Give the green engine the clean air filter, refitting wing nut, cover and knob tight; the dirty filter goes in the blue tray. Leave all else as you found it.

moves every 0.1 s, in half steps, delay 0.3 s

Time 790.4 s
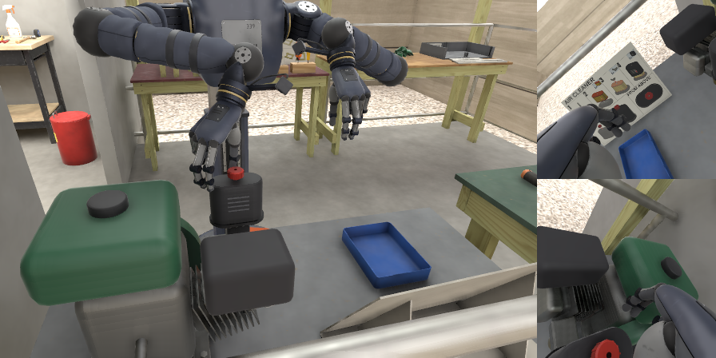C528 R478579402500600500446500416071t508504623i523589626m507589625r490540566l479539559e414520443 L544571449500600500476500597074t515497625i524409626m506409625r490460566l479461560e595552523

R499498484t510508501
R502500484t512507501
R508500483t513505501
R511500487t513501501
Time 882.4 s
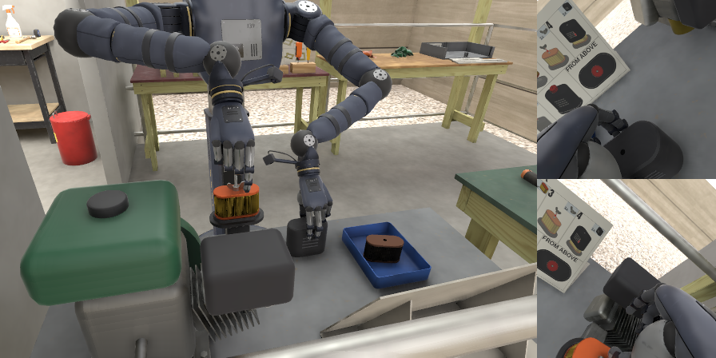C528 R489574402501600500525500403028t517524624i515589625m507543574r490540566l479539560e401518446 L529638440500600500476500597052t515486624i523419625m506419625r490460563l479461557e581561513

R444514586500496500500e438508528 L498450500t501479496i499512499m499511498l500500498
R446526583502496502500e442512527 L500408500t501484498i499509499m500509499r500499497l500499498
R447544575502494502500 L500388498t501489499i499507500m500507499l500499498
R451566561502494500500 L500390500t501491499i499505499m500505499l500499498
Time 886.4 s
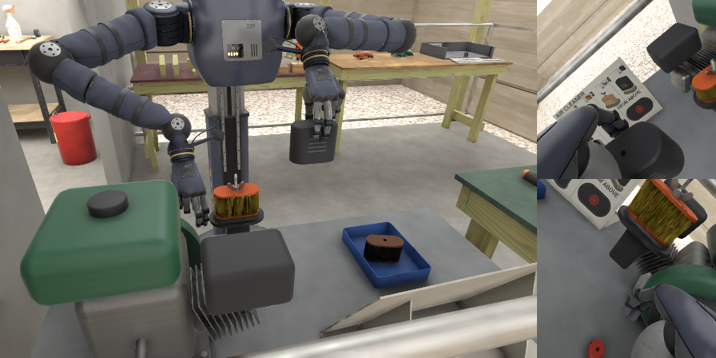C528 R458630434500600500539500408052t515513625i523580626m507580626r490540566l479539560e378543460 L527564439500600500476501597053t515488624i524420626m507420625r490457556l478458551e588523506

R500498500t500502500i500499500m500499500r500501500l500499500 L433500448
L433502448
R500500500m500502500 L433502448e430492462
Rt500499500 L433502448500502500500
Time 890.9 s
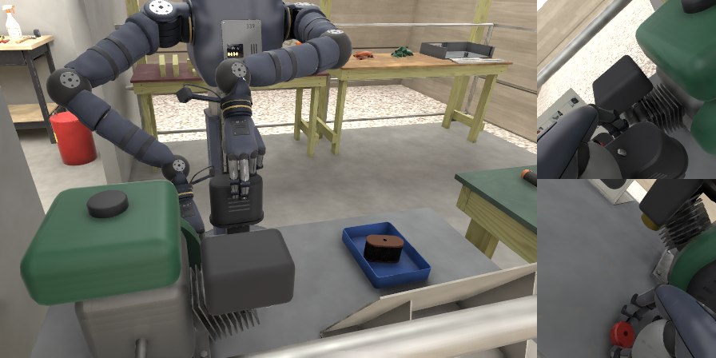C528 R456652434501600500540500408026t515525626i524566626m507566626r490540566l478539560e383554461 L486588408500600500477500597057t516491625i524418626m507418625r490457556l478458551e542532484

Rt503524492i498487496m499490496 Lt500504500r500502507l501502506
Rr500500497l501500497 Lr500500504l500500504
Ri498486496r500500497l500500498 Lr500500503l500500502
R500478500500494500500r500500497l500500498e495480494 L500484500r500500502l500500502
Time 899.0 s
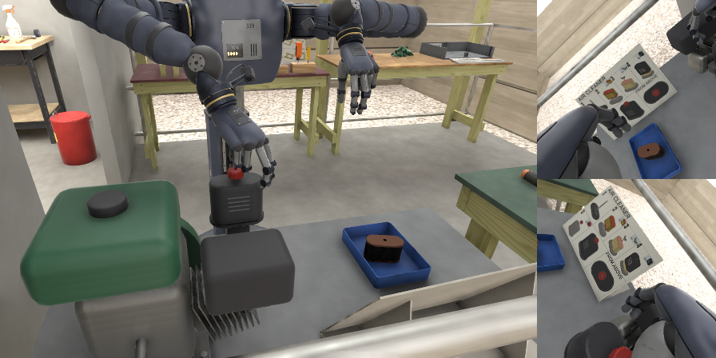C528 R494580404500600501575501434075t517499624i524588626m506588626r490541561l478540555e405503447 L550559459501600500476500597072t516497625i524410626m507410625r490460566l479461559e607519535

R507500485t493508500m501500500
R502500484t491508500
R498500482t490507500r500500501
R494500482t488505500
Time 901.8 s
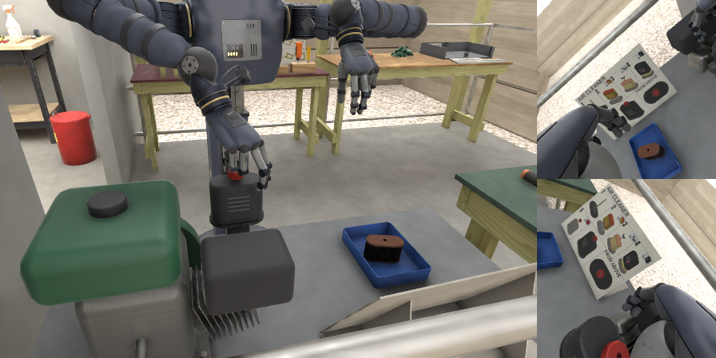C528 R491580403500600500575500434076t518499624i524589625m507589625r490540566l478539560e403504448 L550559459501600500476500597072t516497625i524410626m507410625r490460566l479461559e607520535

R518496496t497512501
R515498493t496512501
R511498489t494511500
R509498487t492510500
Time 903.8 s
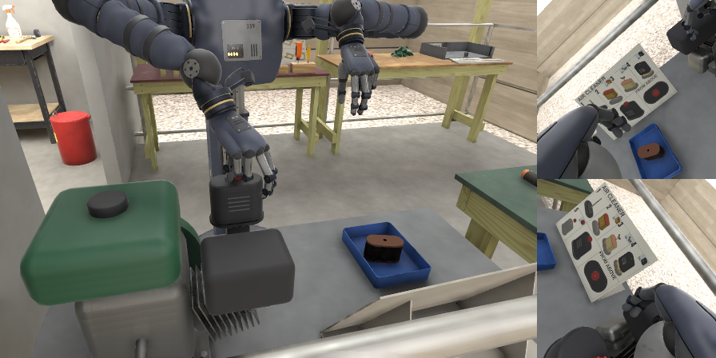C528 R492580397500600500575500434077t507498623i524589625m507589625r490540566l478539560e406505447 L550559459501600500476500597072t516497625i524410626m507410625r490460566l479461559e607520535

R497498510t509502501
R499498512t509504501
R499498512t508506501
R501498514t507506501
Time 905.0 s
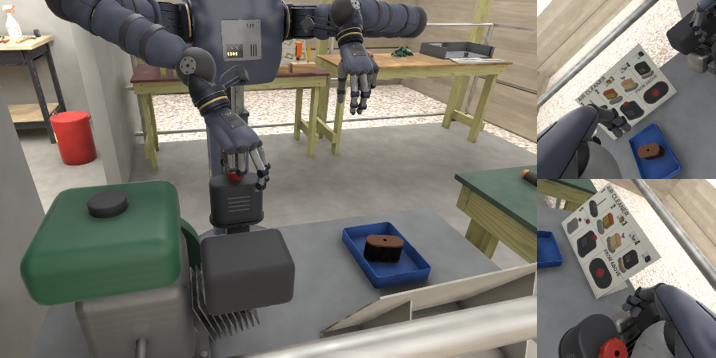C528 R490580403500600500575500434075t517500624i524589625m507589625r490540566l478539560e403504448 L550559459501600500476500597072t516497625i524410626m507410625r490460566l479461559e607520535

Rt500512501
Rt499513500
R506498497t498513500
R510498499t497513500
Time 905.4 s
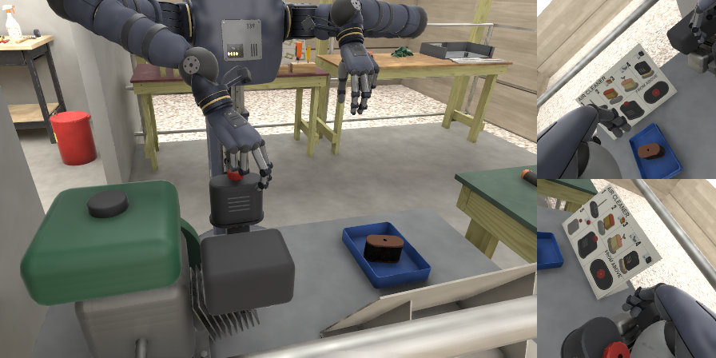C528 R491580403500600500575500434075t520500624i524589625m507589625r490540566l478539560e403504448 L550559459501600500476500597072t516497625i524410626m507410625r490460566l479461559e607520535

R514498499t496513500
R518498498t496514500
R518498496t496515500
R515498493t495515500
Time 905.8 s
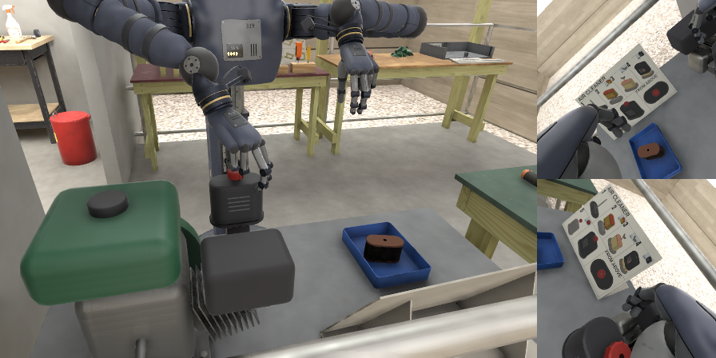C528 R492580404500600501575501434074t519501624i524589625m507589625r490540566l478539560e404504447 L550559459501600500476500597072t516497625i524410626m507410625r490460566l479461559e607520535

R513498489t494515500
R511498487
R509498485t491513500
R504500484t490509500
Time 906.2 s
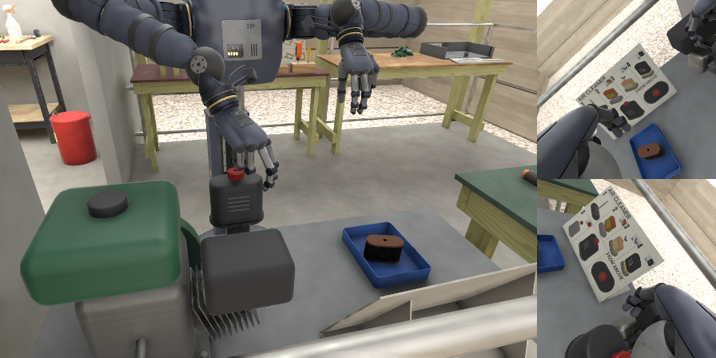C528 R495580404500600501575500434070t520504624i524589625m507589625r490540566l478539560e406504447 L550559460501600500476500597072t516497625i524410626m507410625r490460566l479461559e607520535

R502500484t489504500
R499500484t488499500
R497500486t489494500
R495500488t492490499e502498500
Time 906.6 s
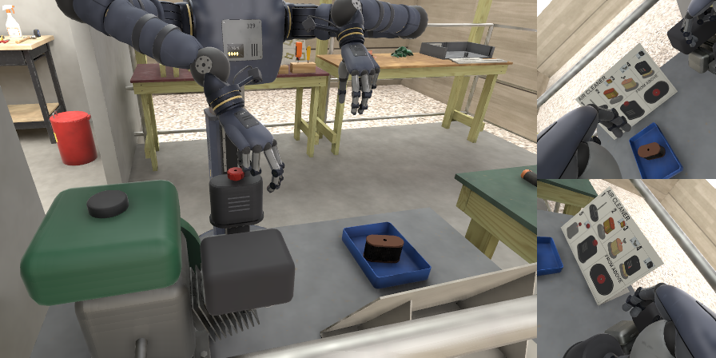C528 R497580402500600501575500434057t518517625i524589625m507589625r490540566l478539560e408505446 L551559459501600500476500597072t516497625i524410626m507410625r490460566l479461559e607520535

R493500489t494488499
R491500491t495486499
R489502493t497484499
R486502495t498482499
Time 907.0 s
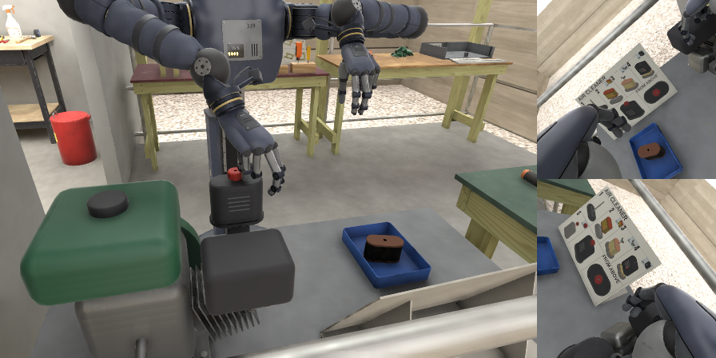C528 R497580399500600500575500434057t512517625i524589625m507589625r490540566l478539560e409505446 L551559459501600500476500597072t516497625i524410626m507410625r490460566l479461559e607519535

R486502497t500481498
R484502501t502480498
R484502505t504480498
R487502509t507482498
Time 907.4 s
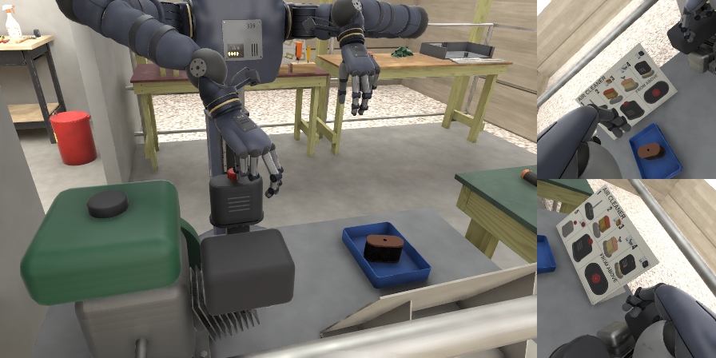C528 R495580397500600500575500434062t509513625i524589625m507589625r490540566l478539560e408505446 L551559459501600500476500597072t516497625i524410626m507410625r490460566l479461559e607519535

R491500509t509487498
R493498509t511493499
R495498509t510498500
R499498510t509503501
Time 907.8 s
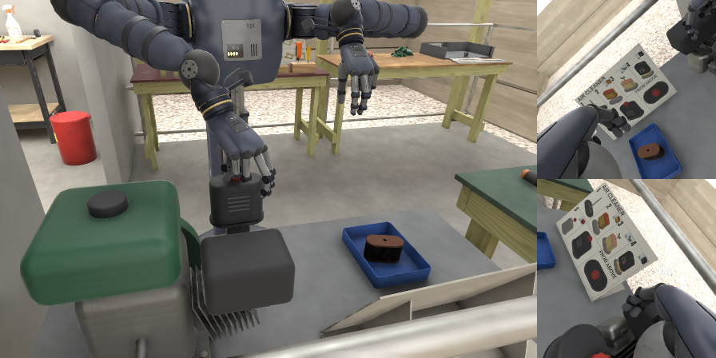C528 R492580397500600500575500434078t508496623i524589625m507589625r490540566l478539560e406506446 L550559459501600500476500597072t516497625i524410626m507410625r490460566l479461559e607519535

R499498512t507507501
R499498514
R501498514t506506500
R505498514
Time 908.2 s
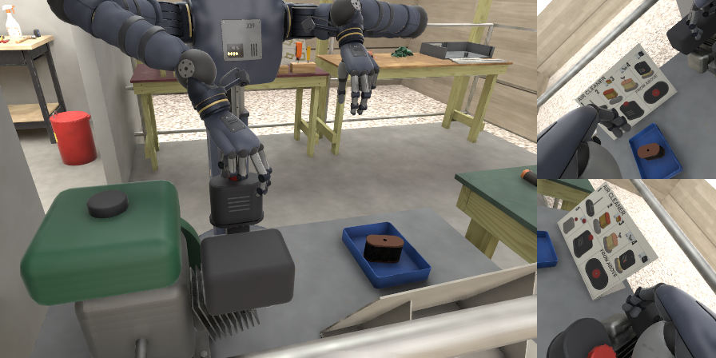C528 R490580399500600500575500434080t515495623i524589625m507589625r490540566l478539560e403505447 L550559459501600500476500597072t516497625i524410626m507410625r490460566l479461559e607519535

R507498511t505504500
R509498511
R511498511t505504501
R513498509t504505501
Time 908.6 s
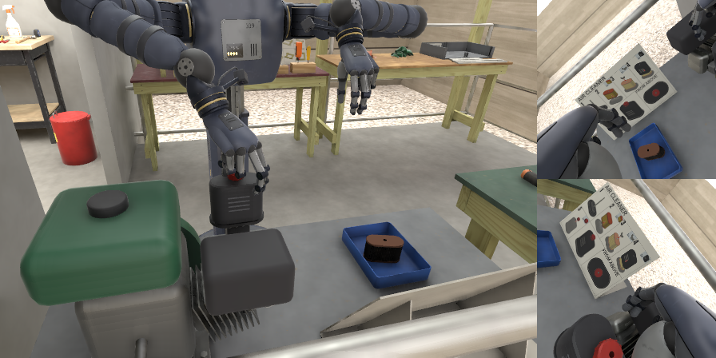C528 R490580401500600500575500434076t516498623i524589625m507589625r490540566l478539560e402505448 L550559459501600500476500597072t516497625i524410626m507410625r490460566l479461559e607519535

R515498507e510492499
R516498504t502506500e512492499
R516500502t501507500
R518500498500500498500t499507500
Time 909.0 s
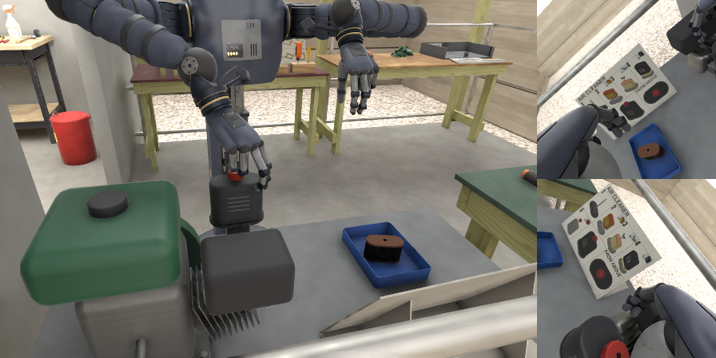C528 R491580403500600500575500434076t518499624i524589625m507589625r490540566l478539560e403504447 L550559459501600500476500597072t516497625i524410626m507410625r490460566l479461559e607519535

R518498494t498507500
R513498493t496508500
R511498491t494508500
R511498487t493508500
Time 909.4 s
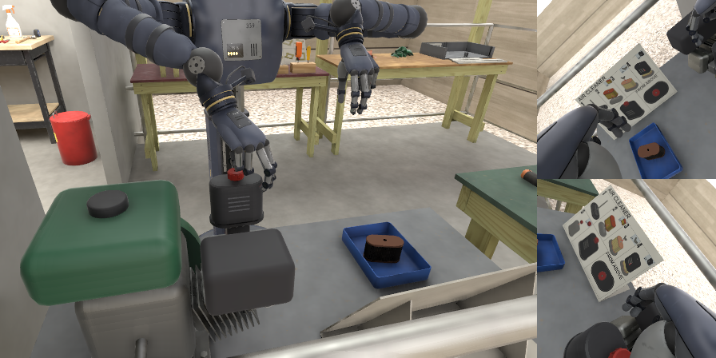C528 R494580404500600501575500434074t521500624i524589625m507589625r490540566l478539560e406504447 L550559459501600500476500597072t516497625i524410626m507410625r490460566l479461559e607519535

R509500485t491508500
R505500486t490507500
R501498484t489507500
R496500482t487505500
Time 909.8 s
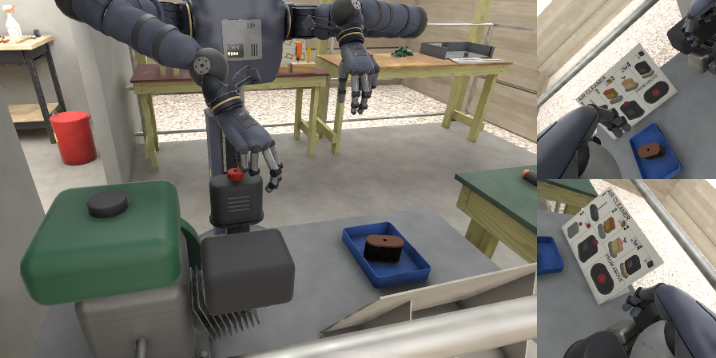C528 R497580403500600501575500434070t522504624i524589625m507589625r490540566l478539560e408504446 L551559459501600500476500597072t516497625i524410626m507410625r490460566l479461559e607519535

R494500482t486503499
R490502483t485499499
R489502487t488494499
R485504491t491490499
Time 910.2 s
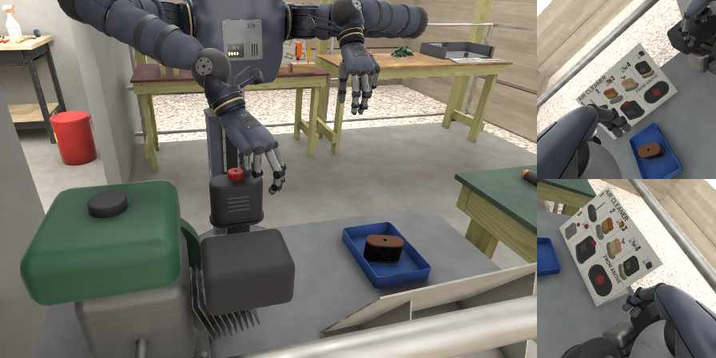C528 R497580401501600500575500433062t520512624i524589625m507589625r490540566l478539560e409505446 L551559459501600500476500597072t516497625i524410626m507410625r490460566l479461559e607519535

R485502493t495488500
R486502495t498486500
R488502499t501485500
R486502501t504485499
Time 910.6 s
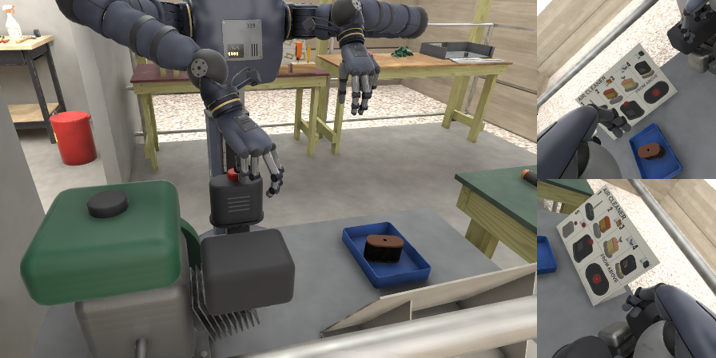C528 R495580398500600500575500434060t507514624i524589625m507589625r490540566l478539560e408506446 L551559459501600500476500597072t516497625i524410626m507410625r490460566l479461559e607519535

R486504505t505484499
R487504509t507484499
R489500509t509488499
R489500511t510489499
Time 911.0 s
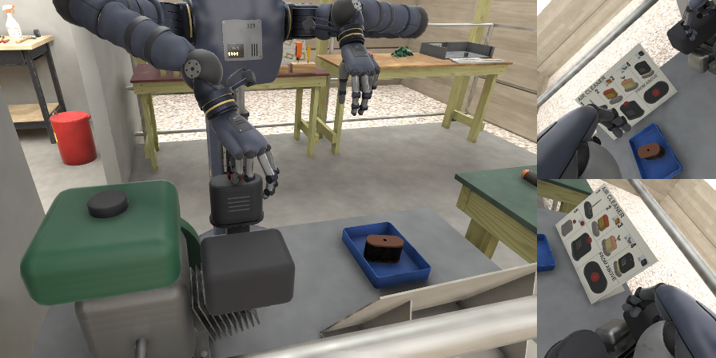C528 R493580397500600500575500434068t507506624i524589625m507589625r490540566l478539560e406506446 L551559459501600500476500597072t516497625i524410626m507410625r490460566l479461559e607519535

R491500515t510489499
R492500519t511489499
R494502521e492490505
R496502522t510488499
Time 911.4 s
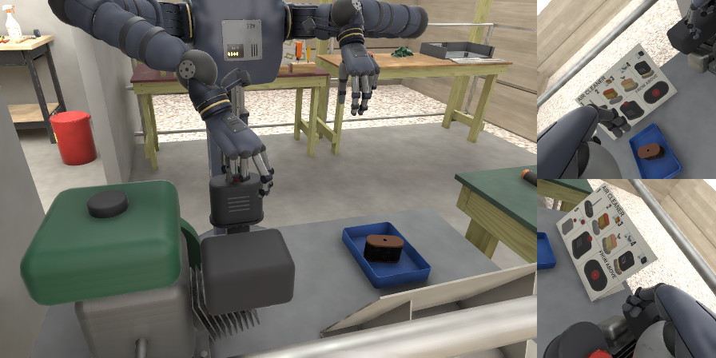C528 R491580397500600500575500434068t510506624i524589625m507589625r490540566l478539560e404506447 L551559459501600500476500597072t516497625i524410626m507410625r490460566l479461559e607519535

R500502524
R500502526
R498502526t512485499
R485504530t513485498
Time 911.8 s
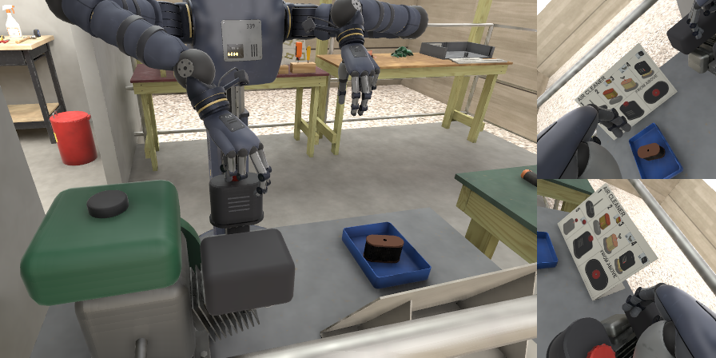C528 R491580399500600500576499435064t508510624i524589625m507589625r490540566l478539560e403505447 L551559458501600500476500597072t516497625i524410626m507410625r490460566l479461559e607520535

R474498525
R477498516t500504501
R489502513t496507502
R495502514t496507502
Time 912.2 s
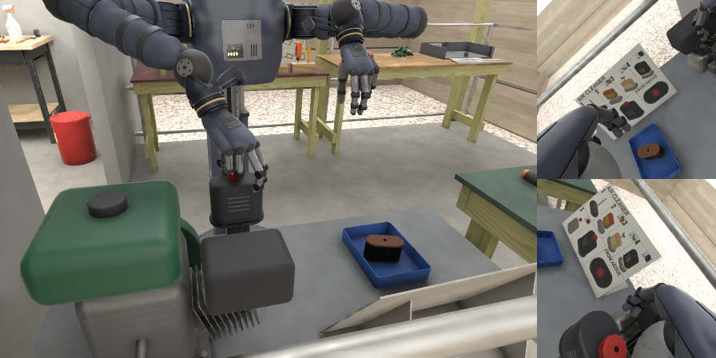C528 R487581404500600500575500434078t519496622i524589625m507589625r490540566l478539560e399504449 L550559460501600500476500597072t516497625i524410626m507410625r490460566l479461559e607520535

R498500516 L500500500
R499498512
R499498506
hold
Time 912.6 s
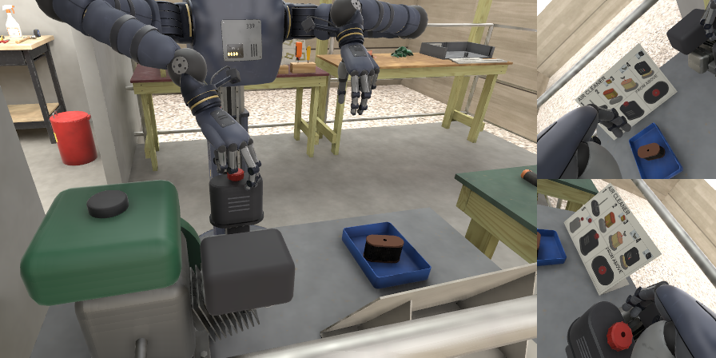C528 R486581407501600500575500434071t515503624i524589625m507589625r490540566l478539560e396504450 L550559459501600500476500597072t516497625i524410626m507410625r490460566l479461559e607520535

hold
Rt500506500i500496500m500496500
Rt500513500i500488500m500488500
Rt500513500i500488500m500488500
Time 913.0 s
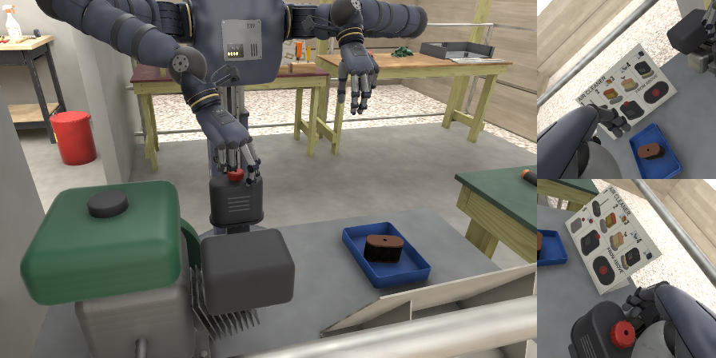C528 R485581407501600500575500434070t515504624i524589625m507589625r490540566l478539560e396504450 L550559459501600500476500597072t516497625i524410626m507410625r490460566l479461559e607519535

Rt500512500i500488500m500488500
Rt500510500i500488500m500487500
Rt500509500i500488500m500487500
Rt500509500i500495500m500494500
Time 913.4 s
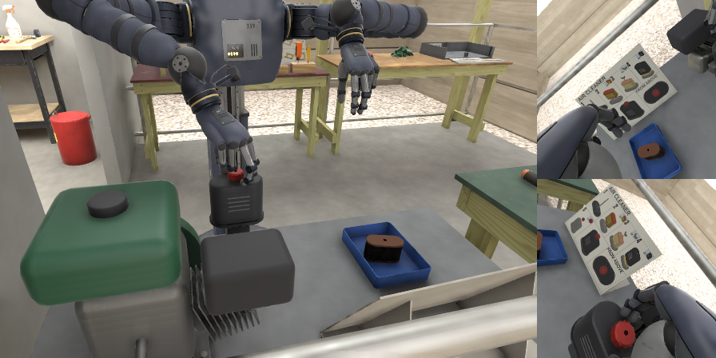C528 R485581407501600500575500434044t515517624i524577625m507577626r490540566l478539560e396504450 L550559459501600500476500597072t516497625i524410626m507410625r490460566l479461559e607519535

Rt500507500i500495500m500498500
Rt500508498i499495498m499494497r500500499l501500499
Rt502523492i498486496m499486494r500500497l501500497
Rt504536483i497479492m499479490
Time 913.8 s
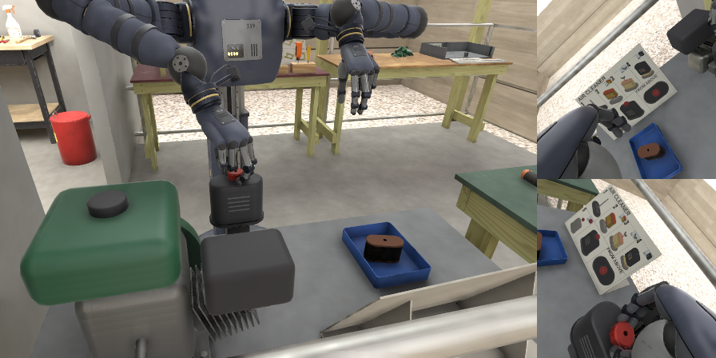C528 R485581407501600500575500434027t515525625i524567626m507567626r490540566l478539560e396504450 L550559459501600500476500597072t516497625i524410626m507410625r490460566l479461559e607519535

Rt504537483r500500497l501500497
R500500500500506500500t504538483i497478492m499478491r500500497l501500497e500508498
R500500502500532500500e496524496
R500500502500560500500t504537483m499479491r500500497l500500498e509526491
R498500500500576500500t505533486i497482494m499481492r500501497l500500498
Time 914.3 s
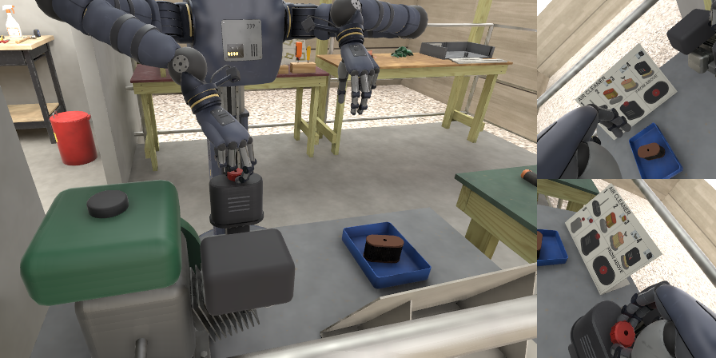C528 R485581407501600500575500433023t516528624i524565625m507565625r490540563l479539556e396505450 L550559459501600500476500597072t516497625i524410626m507410625r490460566l479461559e607519535

R498500498500592502500t509528489i497485495m499483493l500500498
R496500498500604502500t513524492i498489496m498485494r500501497l500501498e579496481
R494500497500610502500t517519495i498493498m498487495
R492500499500612502500t519516496i498495498m498488496r500501498l500501499e597500487
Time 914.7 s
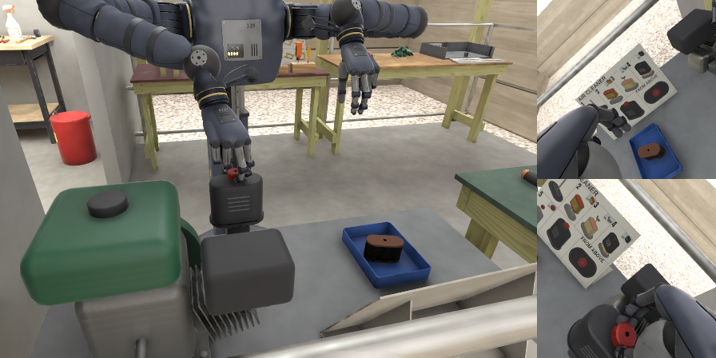C528 R486581408501600500537500407021t506528623i524563625m508566626r490541559l479539554e402508447 L551559459501600500476500597072t516497625i524410626m507410625r490460566l479461559e607519535

R492500501502614502500t519514497i498496499m498489497l500501499e600508491
R500500502500602500500t517512497m499493497r500501499l500501499e588514496
R510500499500560500500t515511498i498492498m499498499r499501499l500501499
Rm500501501
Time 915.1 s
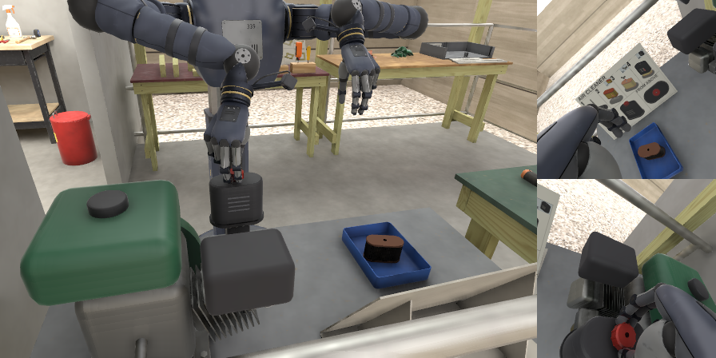C528 R485581407500600499468499405021t505528623i525563625m507564625r490541557l479540552e417508444 L551559459501600500476500597072t516497625i524410626m507410625r490460566l479461559e607520535

R514500495t517515496i498489497m500497499 L506502497
Rt518518495i498488496m500494498
R512500495t513513497i498491497m500496498
Rt503503500i499497500m500499500
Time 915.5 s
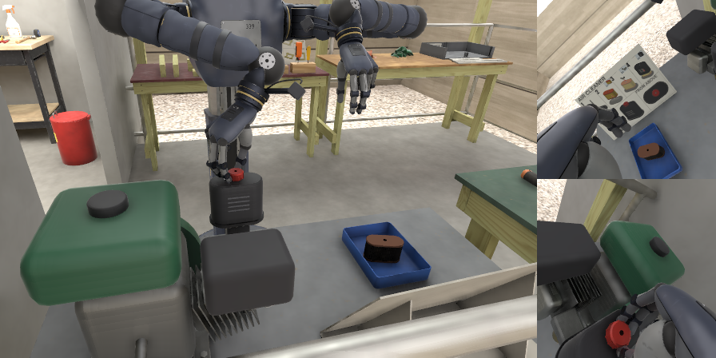C528 R484581408499600499428499431018t508529623i524564625m506559623r490543556l478541551e428510444 L550559459501600500477500597072t516497625i524410626m507410625r490460566l479461559e607520534

Rt499499500i500501500m500502501
R512500495t500497500i500502500m500504500 L504502498
R510500495t501496500i500503500m500504500 L500502496
Rt502495500i500504500m500506500r500500501
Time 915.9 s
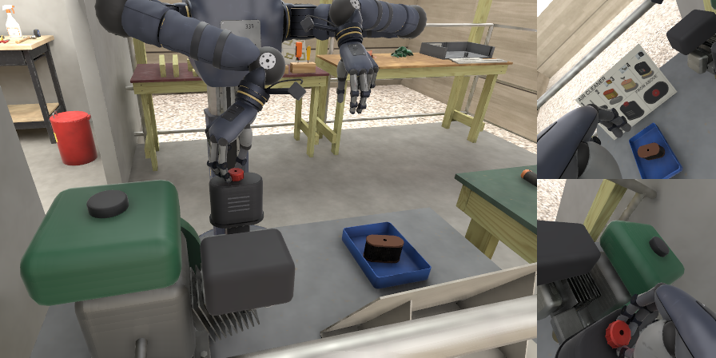C528 R484581408499600499428499431018t507529623i524565626m506559624r490543556l478541551e428510444 L550559460501600500476500597072t516497625i524410626m507410625r490460566l479461559e607520535

Rt505489501i500512499m501517501r500499502l500499501
Rt506490501i500509499m501517500r500498506l501498505 L502500500
R500500502500500500500t505494501i500506500m501512501r500499504l501499504
Rt503499501m500502501r500499506l501499506
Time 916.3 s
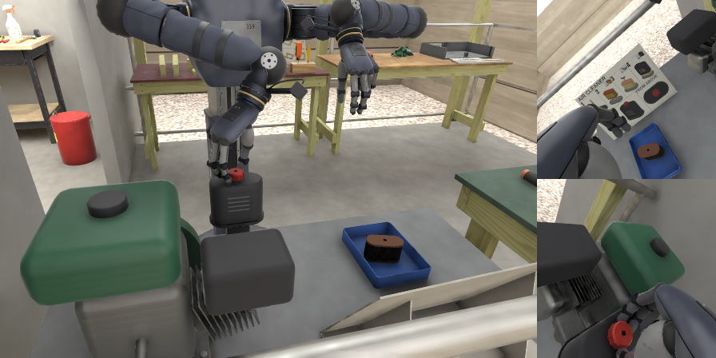C528 R485581408500600499428499431029t508524623i524570626m505565624r490542556l478541551e429510443 L550559459501600500476500597072t516497625i524410626m507410625r490460566l479461559e607520535

R500492500500498500500t502500500r500499505
R500462498500488500500l500499504
R496430504500480500500t501500500l500500502
R480420520500474500500r500500501
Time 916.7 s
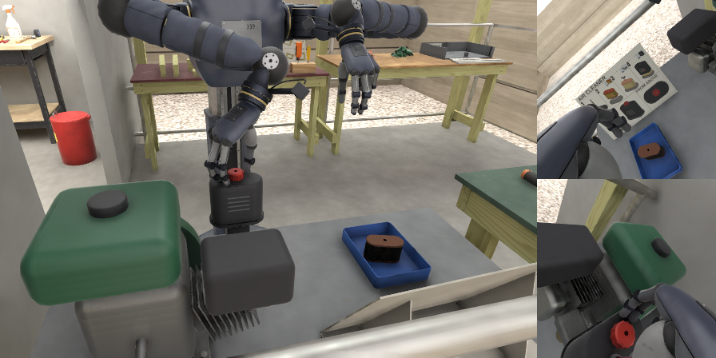C528 R485581408500600499428499431047t513516624i524578626m506579625r490541563l479539557e429510444 L550559459501600500476500597072t516497625i524410626m507410625r490460566l479461559e607520535

R463428536500472500500e429454513
R445444551500472500500e413460518
R434458562502472500500e404472523
R432466567502472500500e400480529
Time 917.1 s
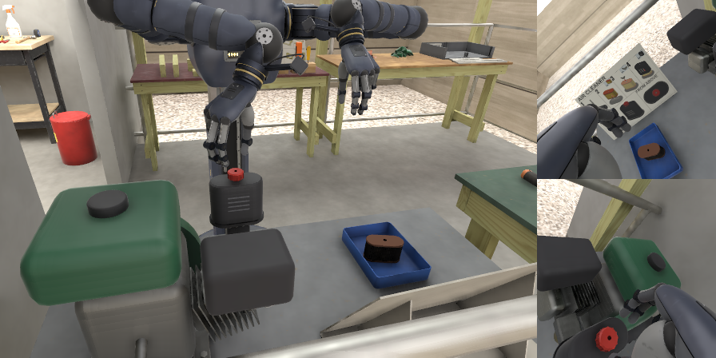C528 R483566410500600499440499420047t515516624i524578626m506578625r490540566l478539559e418501446 L551559459501600500476500597072t516497625i524410626m507410625r490460566l479461559e607519535

R432466567502472500500
R432464569502472500500
R437468562500476500500
R463482538500486502500
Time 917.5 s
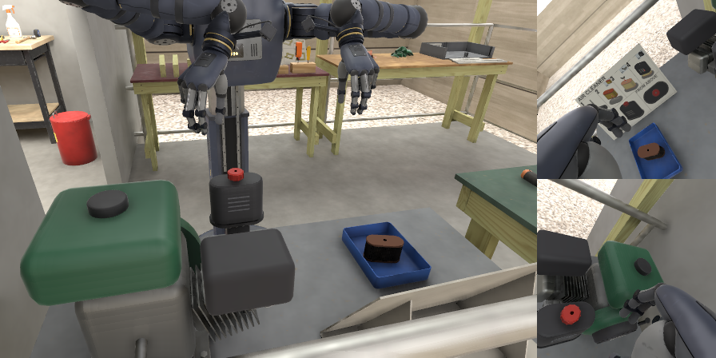C528 R470558422501600499456499410046t515516624i524578626m506578625r490540566l478539559e402497450 L550559459501600500476500597072t516497625i524410626m507410625r490460566l479461559e607520535

R489494511
hold
hold
R500502500502500500500
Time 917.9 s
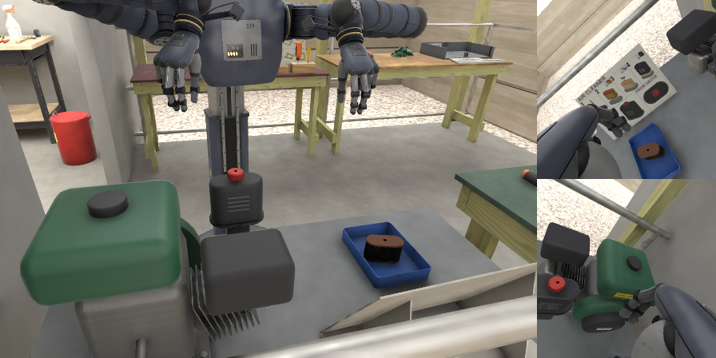C528 R458551435501600498472499404046t515516624i524578626m506578625r490540566l478539559e384497458 L550559459501600500476500597072t516497625i524410626m507410625r490460566l479461559e607520535

hold
hold
hold
hold
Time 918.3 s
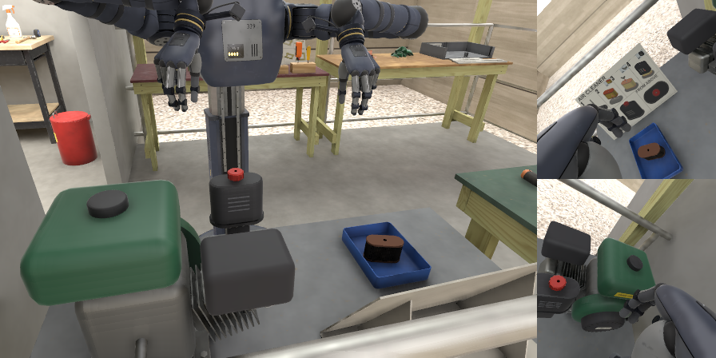C528 R458552434500600500472500404046t515516624i524578626m506578625r490540566l478539559e384497458 L550559459501600500476500597072t516497625i524410626m507410625r490460566l479461559e607520535

hold
hold
hold
hold
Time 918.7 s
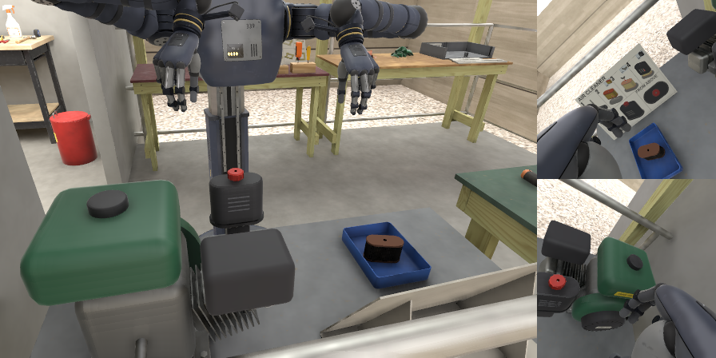C528 R458552434500600500472500404046t515516624i524578626m506578625r490540566l478539559e384497458 L550559459501600500476500597072t516497625i524410626m507410625r490460566l479461559e607520535

hold
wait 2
R500498500
hold
hold
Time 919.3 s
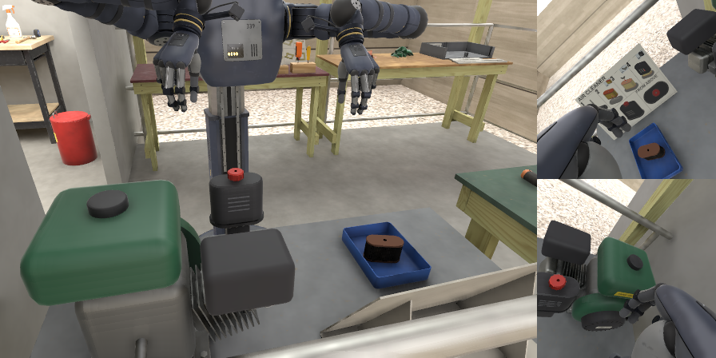C528 R458552434500600500472500404046t515516624i524578626m506578625r490540566l478539559e384497458 L550559459501600500476500597072t516497625i524410626m507410625r490460566l479461559e607520535

done
